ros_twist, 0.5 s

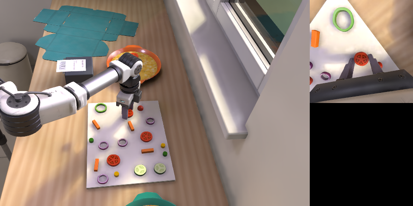R 765 34 25, -1 -1 -100, 32 95 -1, 42. Base. Camera 802 -685 815, 6 70 -71, 100 1 10

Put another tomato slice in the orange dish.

twist: {linear: {x: 0.019, y: 0.090, z: 0.092}, angular: {x: 0.00, y: 0.00, z: -0.04}}
gripper: {position: 0.042}
cmd_vel: {linear: {x: 0.000, y: 0.000}, angular: {z: 0.000}}
